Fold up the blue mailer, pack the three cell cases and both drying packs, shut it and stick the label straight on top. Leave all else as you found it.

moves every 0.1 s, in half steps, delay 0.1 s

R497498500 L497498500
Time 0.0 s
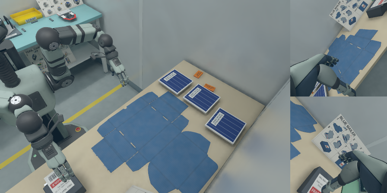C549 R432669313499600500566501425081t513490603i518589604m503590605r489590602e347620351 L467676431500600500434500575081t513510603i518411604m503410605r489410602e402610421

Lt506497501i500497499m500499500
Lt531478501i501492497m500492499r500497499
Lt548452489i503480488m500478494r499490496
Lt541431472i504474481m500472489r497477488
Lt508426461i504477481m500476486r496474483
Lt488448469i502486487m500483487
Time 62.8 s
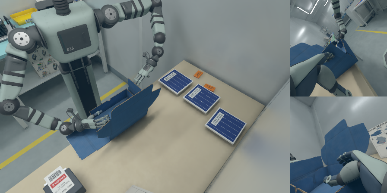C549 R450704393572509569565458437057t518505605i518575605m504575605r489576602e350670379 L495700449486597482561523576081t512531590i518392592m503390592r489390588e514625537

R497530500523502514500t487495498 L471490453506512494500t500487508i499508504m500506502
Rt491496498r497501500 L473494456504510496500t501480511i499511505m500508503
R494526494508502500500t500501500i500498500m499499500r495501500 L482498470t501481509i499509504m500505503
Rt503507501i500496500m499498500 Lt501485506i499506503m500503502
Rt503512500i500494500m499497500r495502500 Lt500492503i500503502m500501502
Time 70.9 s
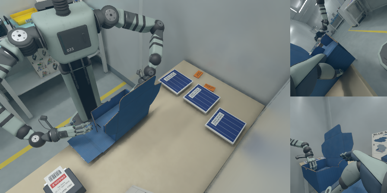C549 R426697376549542576585458468081t512479598i517597600m503600599r489600596e334645371 L484720432490599491568513572005t513458603i518440605m503441605r489441602e518649516

R475504491439458515500t501500500i501504497m501500500r501500500 L490506510523502478500
R476506493438456516500t499496497i501506495m500504497r500504497 L491508511520502480500
R477508494438456516500t500501500i500503497m500499500r500499500e541420482 L491510511517504483500t501490496i500505499m501506498
R476506493436456515500t500497498i500505496m500503498r500503498e540420489 L490514513516504485500
R475508494438456516500t501500500i500503497m500499500r500500501 L490516513513504487500
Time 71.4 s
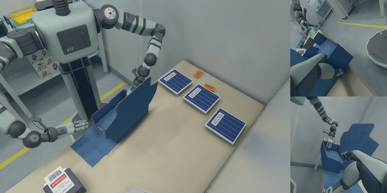C549 R418701373514584552591468527081t512478596i518600599m503602598r490602595e342624365 L483720434508599507570489570005t513458603i518439605m503441604r489442602e520650507

R476508496438456516500t500497498i500505496m500503498r500503498 L491520511510502493500
R476510496436458515500t500501500i500503497m500500501r500499500 L494522508
R475512497436458515500t500497498i500505495m500503498r500503497 L496526507t502488495i500502500m500504500
R477510497449464514500t500494495i500508493m500506495r500506495 L497530508
R489504497474480508500t500493495i500509492m500507494r500507494
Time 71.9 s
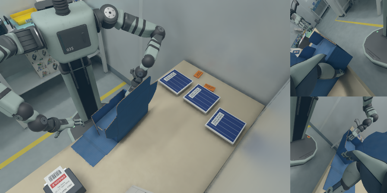C549 R410704370491600497573509568081t513475595i517602598m503604596r490605593e354603365 L482721434511599510570485570005t513461604i517442603m503444604r489444601e520652503

R499502499491494503500t500496496i500507493
Rt500498497i501506494
Ri501505494
Ri501504495
Ri500503496
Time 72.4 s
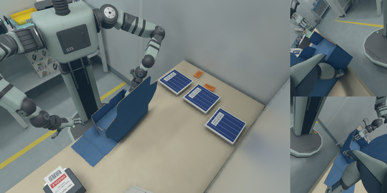C549 R409705369489599489568516571081t513469589i518610592m503611591r489611588e357599366 L482722434511599510570485570005t513462605i517443603m503445604r489444601e520652503

Ri500502496
hold
hold
R518524493500494500500i500499500 L500522511
R534548483501488501500 L500518511
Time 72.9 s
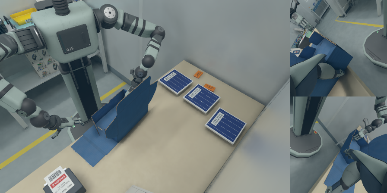C549 R410705369490599489568515571081t513469589i518612589m503611591r489611588e357599366 L482722434511599510570485570005t513461605i517443603m503445604r489444601e520652503

R540558481501486501500 Le494514497
R541554485501488499500
R548536495500492497500
R554516506500496497500
R556508517501498499500
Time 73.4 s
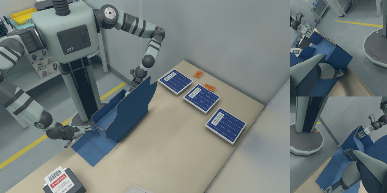C549 R422718365491599489561514578081t513469589i518610590m503611591r489611588e372610363 L482722434511599511570484570005t513461605i517443603m503444604r489444601e519653503

R554506526501498499500e540520503
R548504534e531518503
R539502537499498499500
R524502527
hold
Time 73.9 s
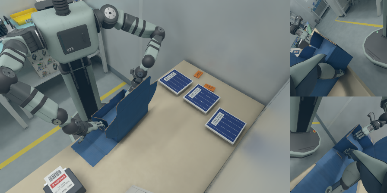C549 R434719373492599489559514579081t513469589i518610590m503611591r489611588e382614364 L482721434511599511570485570005t513461605i517442603m503444604r489444601e519653503

hold
R496498499
R483492483501512499500
R469488466503524497500
R459486456503530497500
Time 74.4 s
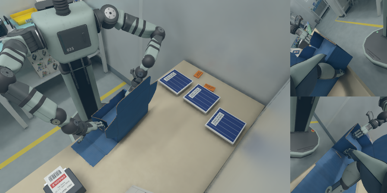C549 R433718371492599490564513576081t513469589i518610590m503611591r489611588e380614364 L482721434511599511570485570005t513461605i517442603m503444604r489444601e519653503

R464490454504532499500
R492500443503542497500
R522510431501552499500
R535514427500556500500
R537514427500558500500
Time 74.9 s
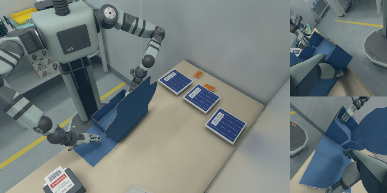C549 R430718355491599496589510545081t513469589i518610590m503611591r489611588e370616362 L482721434511599511570485570005t513461605i517442603m503444604r489444601e519653504

R537514427500558500500
R535516430499554499500
R522518459499534499500e513534502
R507518487
R499518499
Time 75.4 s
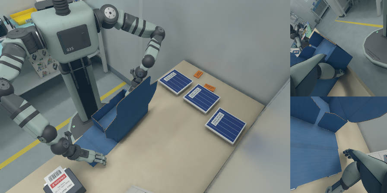C549 R438723339490599501599510504081t513469589i518610590m503611591r489611588e374625362 L482721434511599511570485570005t513461605i517442603m503444604r489444601e519652504

R500516503
R500510503
hold
hold
R489506508 L499510510
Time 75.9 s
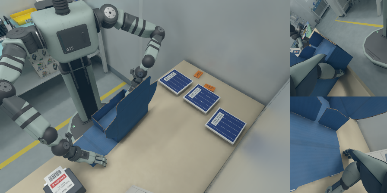C549 R438725339490600500599510504081t513469589i518610590m503611590r489611588e374628362 L482721434511599511570485570005t513461605i517442603m503444604r489444601e519652504

R477508514500500503500 L499502510
R466506520501502504500 L497502508
R457504525501506504500m501495503 Lt501487495i500503500m500504499
R453504526500510503500m501494504
R456504527500510503500
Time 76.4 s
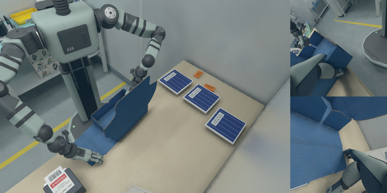C549 R433726342490600500600510502081t513469589i517611589m503614588r489611588e368626362 L482721435511599512570484569005t513459604i517441604m503443605r489444601e519652503

R460504525501510504500i501498501m501494504 Lt501490496i500501500m500503499
R467502521501508504500m501493504 Lt502492497i500499500
R482490510 Lt502494498i500498501m500502500r501500500
R490480504500500500500m501493504 Lt502494498i500497501
R467478527499496484500m500499501e431498509 L500508503t501495498m500503499
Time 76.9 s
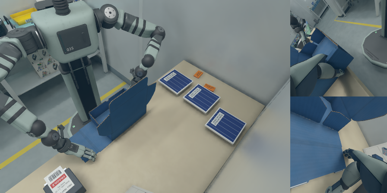C549 R425724347490599501599510494081t513469588i518609590m504608592r489611588e360623362 L482721435512599512570483569006t512460604i518441604m503442605r490442602e519652503

R434484556499492467500i500501500m500503499 L500514503m500502500
R416500571500490460500m499504498 L500520503t501495499i500496501r499500500
R419514571499490462500 L501524504i500495501
R420526573497490463500 L503524506
R422528571499490465500 Lt501494498i500493502m500499501
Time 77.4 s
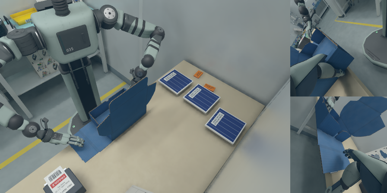C549 R408723363521598500598479501081t513469588i518610590m503610591r489611587e333627368 L481722434511599511571485569006t512463605i518443603m503444604r489443602e520653503

R422526571499490465500 Lt501495498
R422528571499490465500 Lt500496499i500492502
R433544560500494469500 Lm500498501
R447562546502496473500 Lt500496499
R477578520503498480500
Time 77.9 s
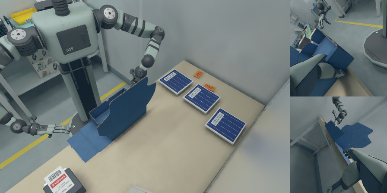C549 R390731379548588502588452508081t513469588i518610590m503610591r489611587e320639377 L481722434511599510571485569007t512463605i518444603m503444604r489443602e520653504

R507584490504504484500
R534558466504508482500 Lt501495498
R550520448504512479500 Li500492502
R537500458503510486500
R516498482
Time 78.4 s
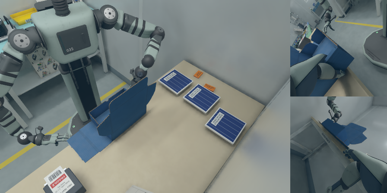C549 R394746373564576502576436502081t513469588i518610590m503610591r489611587e332666383 L481722434511599510571485569006t512463605i518444603m503445603r489443602e520653504

R504498496 Lt501491497i500494502m500499501
Lt501486495i500497502m500500501r501501500
Lt502483494i500498502m500501501
hold
R501500501 Lr500501500
R503500503 Lt501486495i499497502
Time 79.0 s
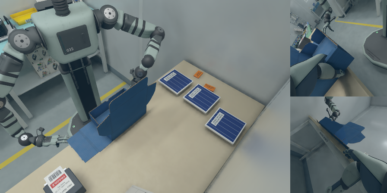C549 R394746372565576502576435501081t513469588i518610590m503610591r489611587e333668383 L481722434511599511571485569005t512462605i518444603m503445603r490443602e520653503

Lt501488496i500496502m500500501
Lt501490496i500495502
Lt501491497
Lt501492497i500494502m500499501
R501488499500498500500
R500464494500492503500 Lt501493497i500493502
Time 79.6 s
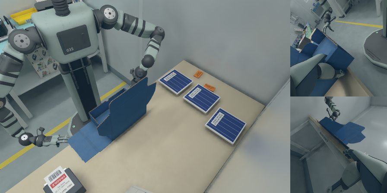C549 R395746372565576502576435501081t513469588i518610590m503610591r489611587e333668383 L481722434511599510571485569006t512463605i518444603m503445603r490444602e519653504

R501446490500488506500 Lt501492497i500494502
R506442486499484510500 Lt501486495i500497502m500501501
R513446485498480513500e488420470 Lt502478491i499501501m500503500r500501500
R523444480497478514500m500501499 Lt503475489i499503501r500502500
R531442480497478514500
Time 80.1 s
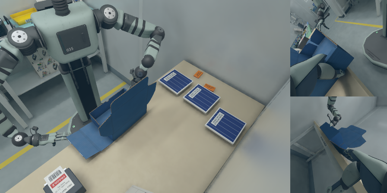C549 R395734370559580508579440511081t513469588i518610590m503610592r490611587e330650375 L481722434511599511571485569005t513462605i518444603m503445603r490444602e519653503

R536440482498478516500 Lt502477490i500501501
R543440483497478517500 Lt502482493i500499502m500502501
R552438485494474517500m501502499 Lt501486495i500497502m500500501r500499500
R558438488494472517500 Lt500488496i500496502
R564440491493474518500 Lt500490497i500494502m500498501
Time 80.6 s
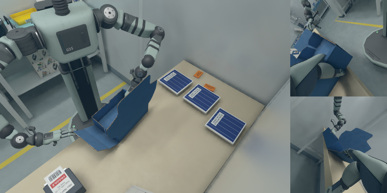C549 R407716365543589518582454533081t513469588i518610590m504610591r490611587e335630368 L481722434511599511570485569005t513462605i517444603m503446604r490445602e519653504

R565444501491474517500m500502498 Lt500492497i501493502
R564446516490472518500 Lt499494497
R561452530487468518500 Lt499495498i501493502m500497501r500499500
R562460537487468518500m499502499
R560470539487472515500t500502502i499498501m500501500r500498502 Lt499494498
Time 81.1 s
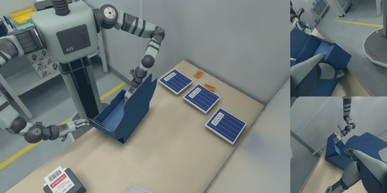C549 R421704368525595518577469556081t513469588i519610590m504611590r490611587e352612364 L481722434511599511570485570005t514463605i517444602m504446603r490445602e519653503

R555478536491480511500t500503503i499496502m500499501 Lt500487496i500496503m500499502
R549486533494486506500t500508506i498494504m500497502r500496504e548486503 Lt500480492i500500502m500501501r500501500
R545492531496490504500t500516510i498490506m500495503e540494503 Lt501475489i500503501m500502500r500502500
R542496531497494503500t500517510i498490505m500497502r500495504 Lt500480492i501500501m500501500
R538502533499496501500t501525510i499486505m501495502r500495503 Lt499486495i501497502m500499501
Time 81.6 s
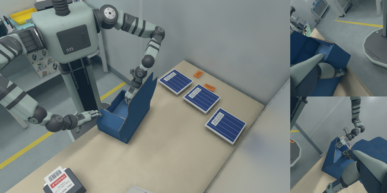C549 R434699377513598513568482571081t513477595i519602595m503603594r490607591e368604365 L481722434511599511570485570004t515462605i517444603m504447604r490445602e519653504

R532508533t501516506i499492503m501499502r500495503 Lt499489496i501495502m500498501r500499500
R527512527t501519504i499492503m501497502r500496503 Lt498491497i501494502m500497501
R524514521t500509502i498497502m500499503r500496503 Lt498493497
R523514514t499477492i499507500m500496505r500494504 Lt498494498i501493503m500496502
R521516510499502501500t499476493i499507501m500506500r500499501
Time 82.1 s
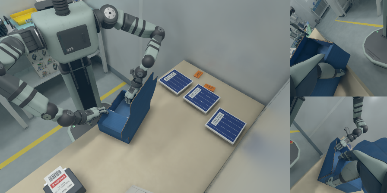C549 R441701384511599513566483573071t513505606i519583602m503595598r490600596e376606365 L482722434511599511570485570005t515463605i517444602m504447603r490445602e519653504

R520522511496502504500t500486496m500504501r500497502
R517528514494502506500t500502502i498501501m501500502r500495503 Lt498494498
R515532513493502507500t500506503i498499501m500493505r500491504
R511534509491502506500t500503502i498498501m500490505r500494503 Lt498495499i501492503
R507534504490502507500t500504501i498498499m500488503r500496501 L500522508
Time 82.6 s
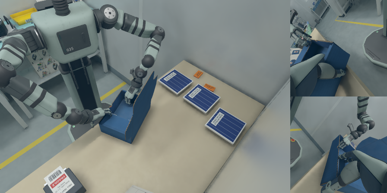C549 R446707387507599509567489573081t513489603i520583606m503594603r490591601e383608366 L482722434511599511570485570006t515464605i517444603m504447604r490445602e519653504

R504532501491502508500t500507502i498500499m500488502r500495501 Lt497496499i501491503r500499500
R500534497490502510500i498501498m500490501r500494500
R497532494490502510500t500507501i499499499m501489501r500493500
R493530493491502508500t500508500i499498499m501494501r500492500
R492528491491502508500t500508500i499497500m501499501r499500500 Lr500499500
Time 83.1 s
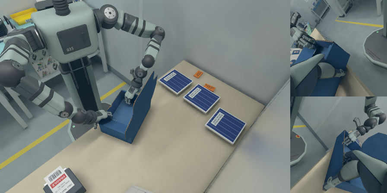C549 R447713387501600501567498574070t513496605i519574605m503583605r490583602e389610368 L482722434511599510570485570006t515464606i517444603m504447604r490444602e519653503

R489528491491502508500t500506499i499497500
R489526491491502508500t500505498i499495500r500502500
R489526491t500507500i499494501
R489526491494500506500t500510500i500493501
R487526493t500504500i500493501 Lr500499500
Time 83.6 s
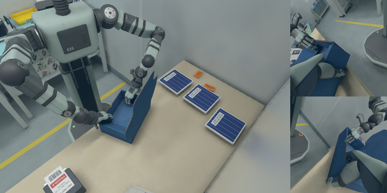C549 R446715387497600498568504574056t513508605i518572604m504583605r490584602e392610368 L482722434511599510570485570006t515464606i517444603m504447604r490443602e519653503

R486528491t500504500i500491501
R485526490494502506500i500498501
R486514491t500505500
R485512493t500508500
R485512493497498503500t500509500i501500500
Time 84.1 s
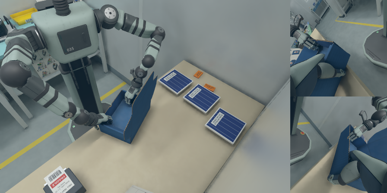C549 R445718385495600496568507573049t513515605i517572605m504583605r490584602e393611369 L482722434511599510570485570006t515464606i517444603m504446604r490442602e519653503

R485512490t500499500i500498500m500499500r500499500
R487510490t500501499i500495500m500498500r500498500
hold
Rt500504499i500492500m500497500r500498500
hold
